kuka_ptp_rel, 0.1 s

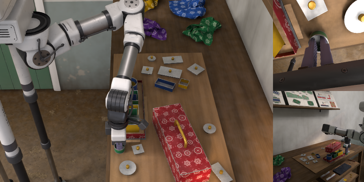R joints -31 99 106 136 95 72 -104, 513 -181 37, -1 1 -100, 1 -100 -1, 8. Torso joints 665. Base. Camera 553 -949 1037, 2 72 -69, 100 -2 0

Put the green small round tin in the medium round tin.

PTP_REL {A1 -0.76, A2 1.17, A3 -2.16, A4 0.58, A5 -2.24, A6 0.70, A7 0.50}
GRIP(10.0)
